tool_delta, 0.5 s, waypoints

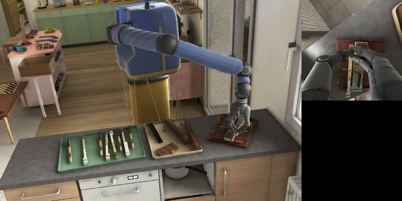R 416 1027 1571, -8 100 0, -87 -7 49, 4, tips 0 -14 176, 15 13 177, -15 13 178. Base. Camera 1131, -4 45 89, 100 8 0

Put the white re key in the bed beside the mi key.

R499497521500503499496t500526487i500480491m500476488
